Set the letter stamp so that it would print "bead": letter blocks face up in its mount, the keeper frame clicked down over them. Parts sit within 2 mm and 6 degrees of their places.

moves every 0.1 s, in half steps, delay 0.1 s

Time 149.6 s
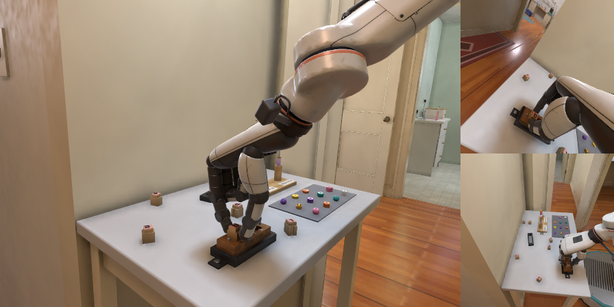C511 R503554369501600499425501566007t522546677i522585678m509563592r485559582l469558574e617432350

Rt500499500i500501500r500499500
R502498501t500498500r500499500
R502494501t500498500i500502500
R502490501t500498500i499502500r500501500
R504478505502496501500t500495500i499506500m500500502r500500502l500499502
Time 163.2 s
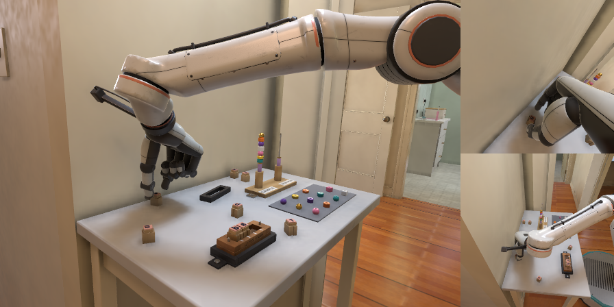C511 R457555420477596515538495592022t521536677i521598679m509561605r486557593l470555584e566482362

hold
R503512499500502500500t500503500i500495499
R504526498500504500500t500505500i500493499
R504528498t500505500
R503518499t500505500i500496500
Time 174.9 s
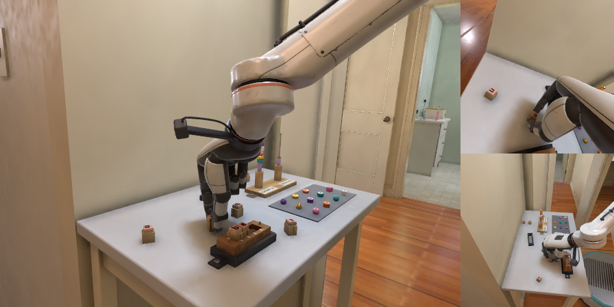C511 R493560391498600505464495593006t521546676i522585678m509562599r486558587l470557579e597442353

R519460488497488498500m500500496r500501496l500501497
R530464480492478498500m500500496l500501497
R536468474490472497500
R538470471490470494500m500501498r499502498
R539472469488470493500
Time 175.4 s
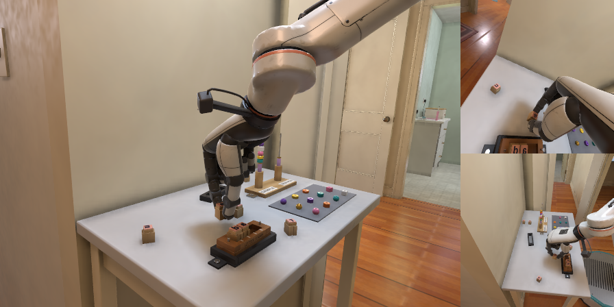C511 R498551386500600501450500586007t522546677i523585678m509563593r486559582l469558575e608436352

R538474471488470493500
R534478473490472494500
R529486478492476493500
R522498485494484494500
R515506490495490497500
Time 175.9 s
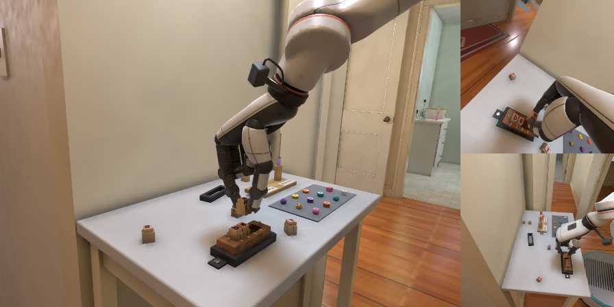C511 R508546379507600494429509570007t522546677i523585678m509564592r485560581l469559574e621431352

hold
hold
hold
R501506498498500496500
R501512498497500494500
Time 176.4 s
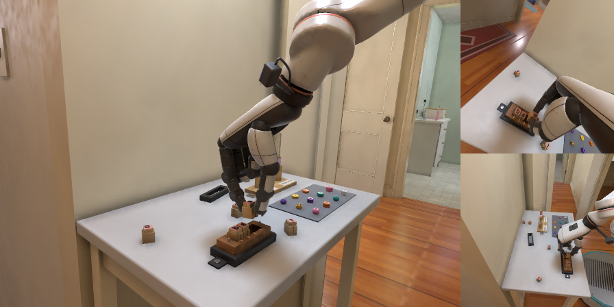C511 R509547377509599492426512566007t522546677i523585678m509564592r485560581l469559574e622430352

R500518500499500495500
R500516500
R501514498
R501508498
R501504498
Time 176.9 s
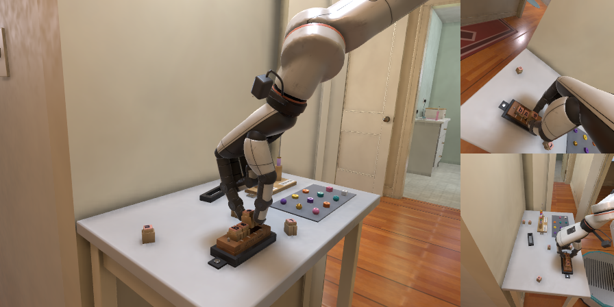C511 R509551377513599491426515566007t522546677i523585678m509564592r485560581l469559574e618432353

R503502499
R502502501
R502502501
R499502502
hold
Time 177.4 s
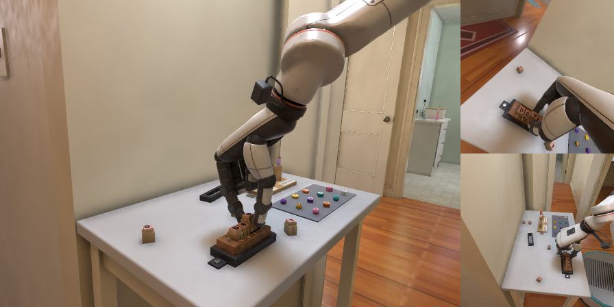C511 R509552377513599491426515566007t522546677i523585678m509564592r485560581l469559574e617432353

R502502501504500505500
R505502499508500509500
R506502497508500509500
R506500497507500508500
R505500496503500506500
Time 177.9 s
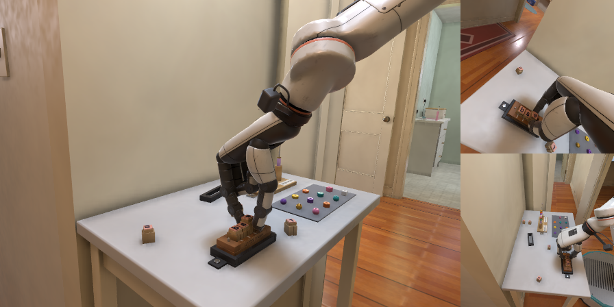C511 R509553377507600496426508567007t522546677i523585678m509564592r485560581l469559574e620431352

R504500498502500504500
R505500499504500505500t502507498i500495499
R505500499506500506500
hold
hold
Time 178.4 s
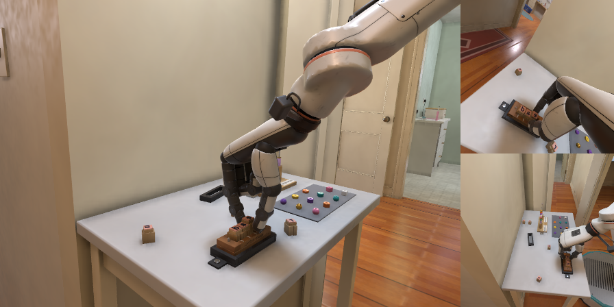C511 R509554376503600500425502567007t522546676i522585678m509564592r485560581l469559574e621431351

R502498501
hold
R502498501501500503500t501504499i501495499
R505500499504498509500t500502500i500498500
R508502498504496514500t500499500i500501500
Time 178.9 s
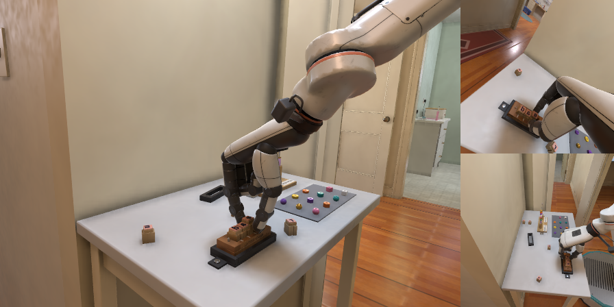C511 R509554376501600501425500567007t522546676i522586679m509564592r485560581l469559574e621431351

R508502498503496511500t500499500i500501500
Rt500498500i500502500
R503494499t500498500i499503500
R502490501t500495500i499507500m500499502r500499502l500499502
R502478504500506500500t500491500i499510499m500499507r500500504l500500504
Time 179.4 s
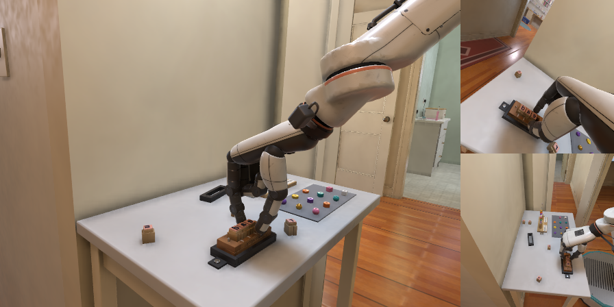C511 R510553376494600502424494565012t522543677i522590679m509563592r485560582l469558575e625430351

R501468510500512500500t500493500m500500506r500500506l501498507
R504470521500526500500m499501506r500499505
R509478533500540500500i500501500m499501504r500500504l500499503
R515488539501548498500r500500503l500500502
R522494543501556498500m500500503r500500503l500500502
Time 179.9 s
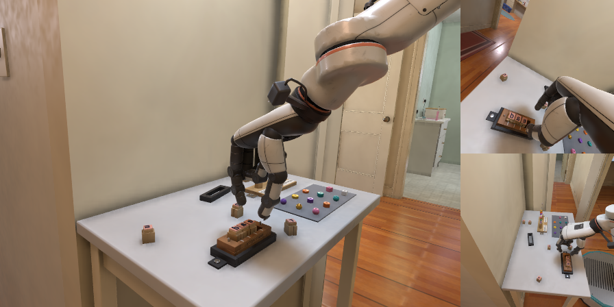C511 R511547382495600503441494581023t522536676i521598678m509563600r486559589l469556581e625429350

R523498544501560498500m500500503
R519500543502560497500r500499502l501499501
R508500542502558497500m500500502l501499501
R496502542502558497500m500499502r500499502l501499501
R485500542502560497500
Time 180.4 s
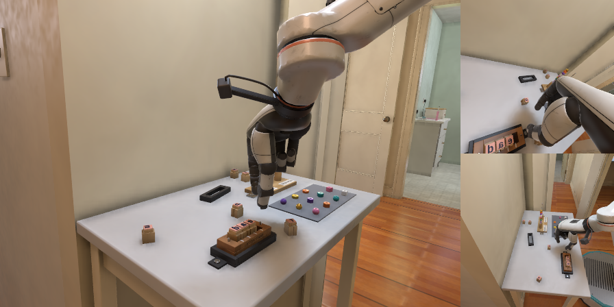C511 R515547393498600505493495600023t522536676i522598678m509563604r486558592l469555584e615433351

R476502542502560497500r500499501
R470504540502558497500m500500501
R468508539501556498500
R475516534501550498500
R485522530501542498500
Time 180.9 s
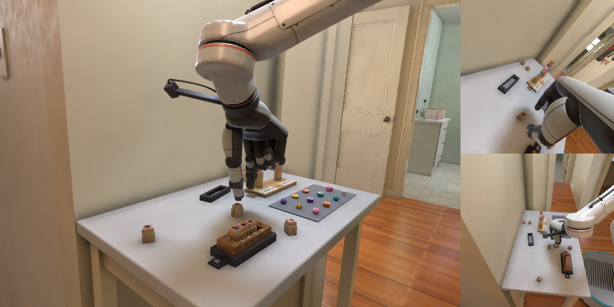C511 R507548404502600505546495589023t522536676i522598678m509562605r486557593l470555584e593446356

R492528521500528500500
R499528513500516500500
R502516504500506500500
R502504501
hold
